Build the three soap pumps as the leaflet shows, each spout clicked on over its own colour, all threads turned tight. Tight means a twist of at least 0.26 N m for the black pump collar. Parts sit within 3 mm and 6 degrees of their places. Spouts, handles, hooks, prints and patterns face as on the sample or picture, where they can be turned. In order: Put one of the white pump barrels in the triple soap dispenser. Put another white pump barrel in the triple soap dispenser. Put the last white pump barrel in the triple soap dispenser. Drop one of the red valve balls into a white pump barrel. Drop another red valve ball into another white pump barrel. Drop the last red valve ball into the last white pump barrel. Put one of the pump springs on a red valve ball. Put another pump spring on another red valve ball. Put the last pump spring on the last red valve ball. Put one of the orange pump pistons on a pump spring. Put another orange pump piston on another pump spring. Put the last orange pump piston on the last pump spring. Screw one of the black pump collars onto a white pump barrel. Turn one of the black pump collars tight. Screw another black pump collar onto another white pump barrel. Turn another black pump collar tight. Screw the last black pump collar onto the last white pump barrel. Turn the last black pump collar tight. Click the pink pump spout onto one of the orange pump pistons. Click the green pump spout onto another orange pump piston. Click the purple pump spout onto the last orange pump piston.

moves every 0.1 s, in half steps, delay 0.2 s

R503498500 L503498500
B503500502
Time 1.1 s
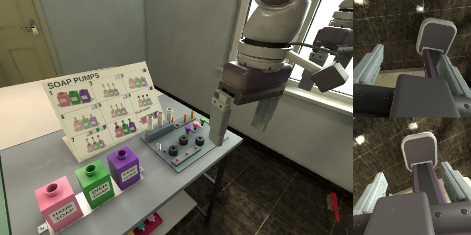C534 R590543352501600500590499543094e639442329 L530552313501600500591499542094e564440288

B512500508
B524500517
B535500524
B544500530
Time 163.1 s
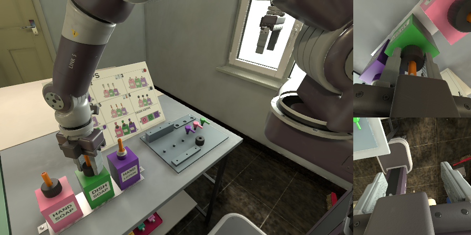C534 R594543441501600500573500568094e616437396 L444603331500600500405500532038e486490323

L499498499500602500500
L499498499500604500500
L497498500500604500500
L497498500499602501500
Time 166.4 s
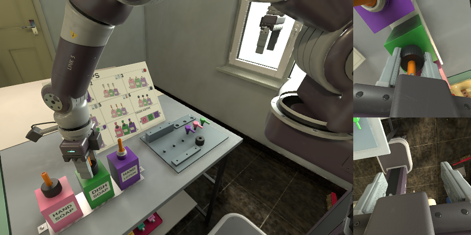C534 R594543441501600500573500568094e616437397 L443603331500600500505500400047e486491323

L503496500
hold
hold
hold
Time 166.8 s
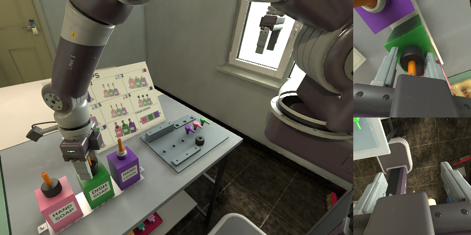C534 R594543441501600500573500568094e616437396 L443603331500600500504500400046e486491323

hold
hold
L504498501
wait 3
L503470500
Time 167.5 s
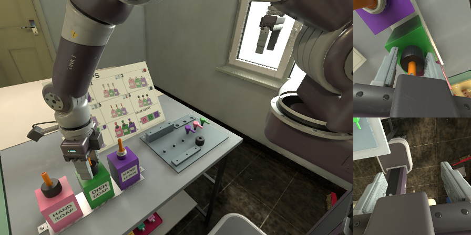C534 R594543441501600500573500568094e616437396 L444603331500600500504500400046e486491323

L503442500
L503428500
L504428501500498500500
L515434508500490500500
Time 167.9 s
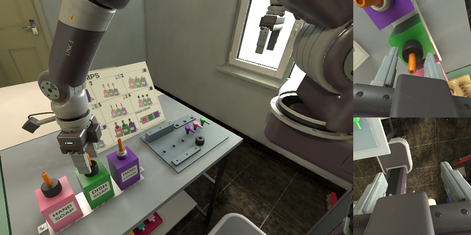C534 R594543441501600500573500568094e616437396 L444595332500600500504500400046e488486323

L528444520500480500507
L556464539500472500500
L583484557501464499500
L596502569501458499500
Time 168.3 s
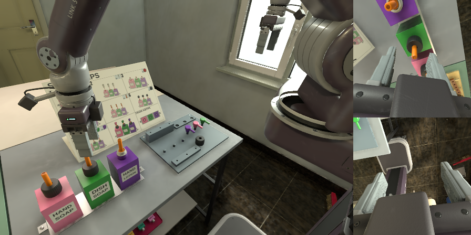C534 R594543441501600500573499568094e616437397 L450582336499600500518500402053e495472325

L599516572501456499500
L601526570501456499500
L599532569501456499500
L596536569501458499500
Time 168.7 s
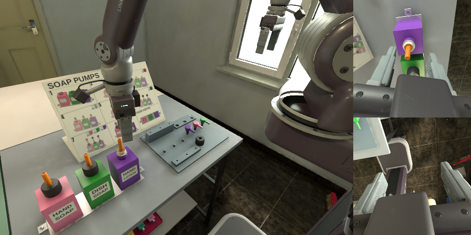C534 R594543442501600500573500568094e616437397 L471584351499600500549500413053e504467335

L596540569501458499500
L598542568501456499500
L598544568501456499500
L596548566501456499500
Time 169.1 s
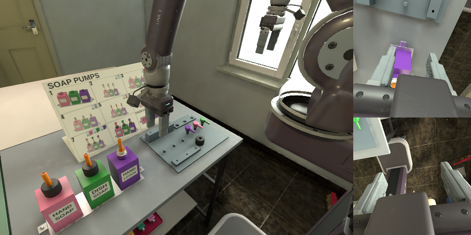C534 R594543442501600500573499568094e616437396 L490592364500600499572500430053e510470345

L595550565503456500500
L593552564503456500500
L592556562503456497500
L586560560503458497500
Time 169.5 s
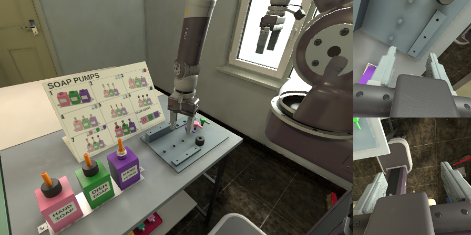C534 R594543442501600500573500568094e616437396 L510602379499600499591500458053e521477360

L577562555503460500500
L556556539503468500500
L535544521501478499500
L516524509
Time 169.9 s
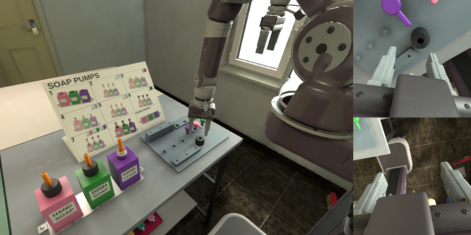C534 R594543442501600500573500568094e616437396 L528616391499600499599501488053e533489373

L504506501503498500500
hold
hold
hold
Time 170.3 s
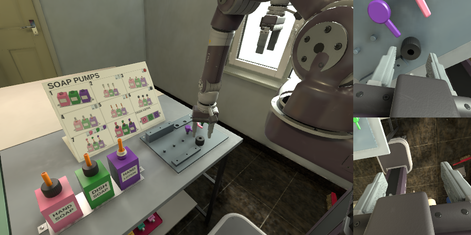C534 R594543442501600500573500568094e616437396 L531620393500600500600500495053e536495376

hold
L499500499
L497500497
hold
hold
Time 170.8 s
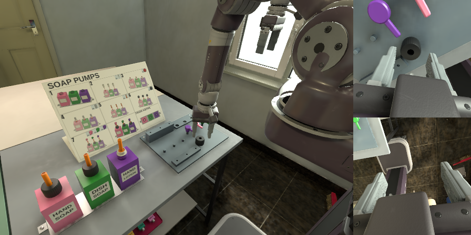C534 R594543442501600500573500568094e616437396 L531620393500600500600500495053e536495376

hold
L499518499
L499534499
L499534499
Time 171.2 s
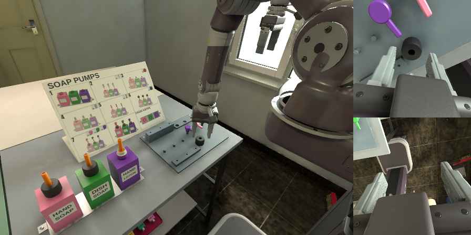C534 R594543442501600500573500568094e616437396 L530621393500600500600500495053e536495376

L499526499
L500512497
L501502499
hold
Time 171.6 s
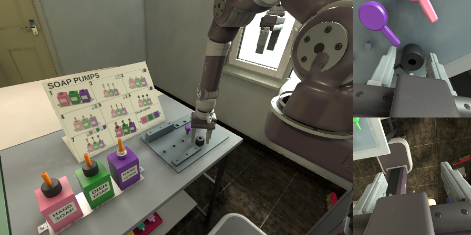C534 R594543442501600500573500568094e616437396 L530628393500600500600500495053e535502377

hold
L500498497500500500481
hold
hold
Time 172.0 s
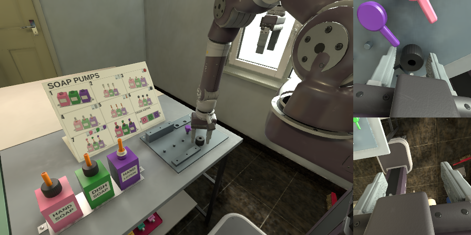C534 R594543442501600500573500568094e616437396 L530628393500600500600500495051e535503377

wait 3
L497476497500488500500
L491454492500472500500
L473446479500444500500
L457448467500416500500
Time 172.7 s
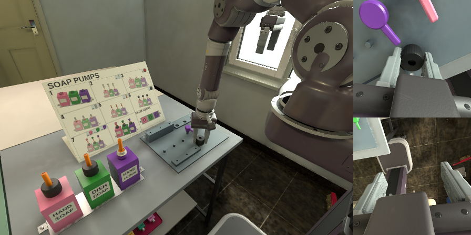C534 R594543442501600500573500568094e616437396 L529624393500600500600500501037e535498376

L450450463500402500500
L447454461499400499500
L444456461499400499500
L444458461500400500500
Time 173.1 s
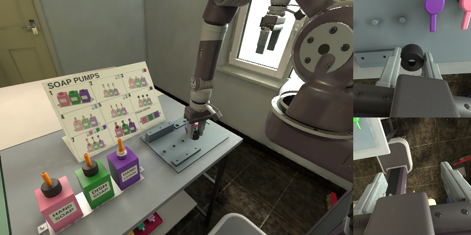C534 R594543442501600500573500568094e616437397 L522615387500600500585500553037e529490371

L444458458500402500500
L444458458499402501500
L441460458499400501500
L441462458500400500500
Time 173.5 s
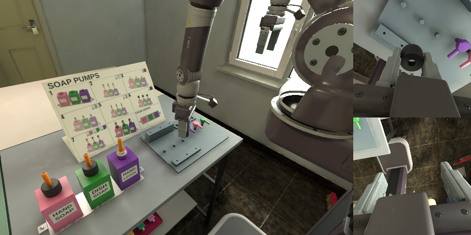C534 R594543442501600500573500568094e616437397 L509605379501600501525499597037e521481362

L441462458500400500500
L441462458499400501500
L441462458497400500500
L441464458499400501500
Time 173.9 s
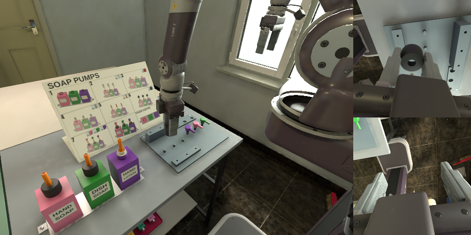C534 R594543442501600500573500568094e616437397 L496597370500600501451500587037e514474352

L441466458499402501500
L439466457500402500500
L438466458500400500500
L439470457499400501500
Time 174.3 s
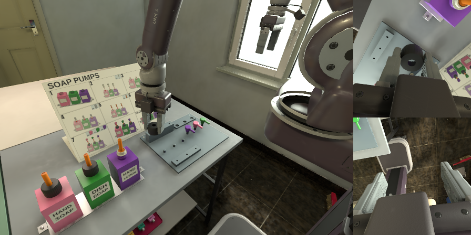C534 R594543442501600500573500568094e616437397 L483589362500600500404500529037e509469343

L438474456499402501500
L439480457499404501500
L450496463499416501500
L464510474499436501500
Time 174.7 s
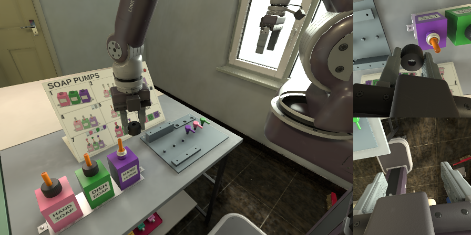C534 R594543442501600500573500568094e616437396 L468582351501600501416501446037e503468333

L482510487499464501500
hold
hold
hold
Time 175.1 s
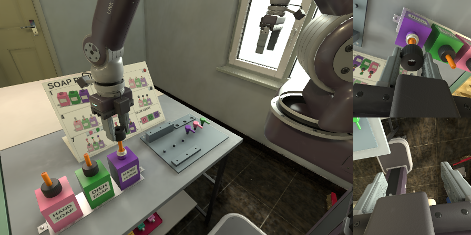C534 R594543441501600500573500568094e616437396 L461584347500600500443500418037e500470332

hold
hold
L500516500
L501532501
